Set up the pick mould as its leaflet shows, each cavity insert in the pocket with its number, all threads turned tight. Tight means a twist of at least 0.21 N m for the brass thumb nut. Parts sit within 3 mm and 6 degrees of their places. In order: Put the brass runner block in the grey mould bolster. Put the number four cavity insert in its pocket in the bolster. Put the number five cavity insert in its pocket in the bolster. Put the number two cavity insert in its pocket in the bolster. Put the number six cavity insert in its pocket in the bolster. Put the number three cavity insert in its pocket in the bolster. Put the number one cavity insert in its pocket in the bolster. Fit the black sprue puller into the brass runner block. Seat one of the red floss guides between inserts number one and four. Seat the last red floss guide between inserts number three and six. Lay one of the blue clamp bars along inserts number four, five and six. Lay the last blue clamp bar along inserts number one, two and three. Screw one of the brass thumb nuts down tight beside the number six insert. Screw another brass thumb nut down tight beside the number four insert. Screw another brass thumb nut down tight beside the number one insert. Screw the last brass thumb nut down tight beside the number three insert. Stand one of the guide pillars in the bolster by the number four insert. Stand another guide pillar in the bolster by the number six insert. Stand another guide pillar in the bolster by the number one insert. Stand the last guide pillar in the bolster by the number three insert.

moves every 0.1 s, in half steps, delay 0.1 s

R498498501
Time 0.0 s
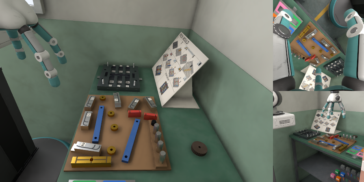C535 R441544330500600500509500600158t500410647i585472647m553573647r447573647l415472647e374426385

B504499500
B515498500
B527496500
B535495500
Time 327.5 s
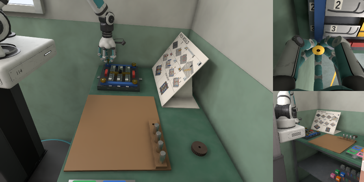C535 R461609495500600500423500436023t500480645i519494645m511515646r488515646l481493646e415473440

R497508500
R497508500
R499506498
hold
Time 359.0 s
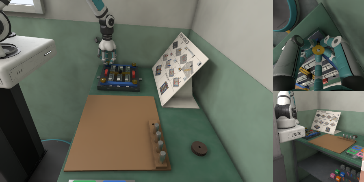C535 R461612495500600500600500499023t500480645i519494646m511516645r489516645l481494646e416474441

R498494497500496500500t500499500i500499500m501500500r500501500l499500500
R496494498500490500500i500499500
R496496498500480500500t500499499i500500499m500500499r500500499
R498496497500460500500i500500499m500500499r500500499l500500499
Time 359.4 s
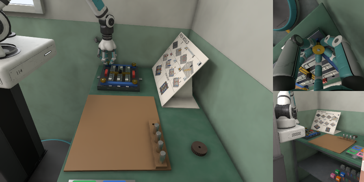C535 R461612495500600500600500502027t500478646i521493646m513518646r488517646l479494646e416474441

R499496498500438500500t500498499i502499499m501501499r499501499l498499499
R499498498500416500500t500498500l498499500
R497498500500402500500t500499501r499502500
R497498500500396500500i501500500l498499500
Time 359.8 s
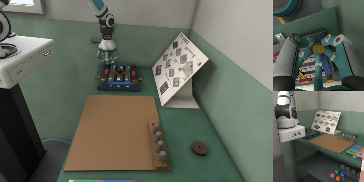C535 R461611495500600500589500545030t500476645i522492645m513519645r487518645l478494645e416474441

R499498498500396500500
R498498497500396500500t500499500i501500501m501501501r499501501l498499501
R498498497500396500500t500498500i502500501r499501501
R499498498500396500500m502502501r499501501
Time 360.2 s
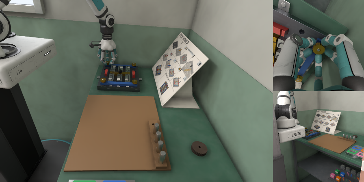C535 R461612495500600500532500595032t500476646i523492645m514519645r486520645l476493646e416474441

R499498498500396500500t500498501r499501501
R499498498500396500500m501501501l499499500
R497498500502396499500
R497498500502396499500
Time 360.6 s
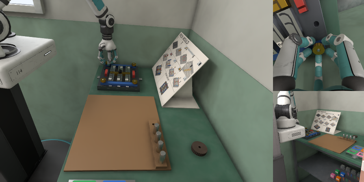C535 R461612495500600500456500590036t500474647i524492646m515521646r485521646l475492647e416474441

R499496498500396500500
R499496498500396500500
R499498498500396500500
R498498497500396500500
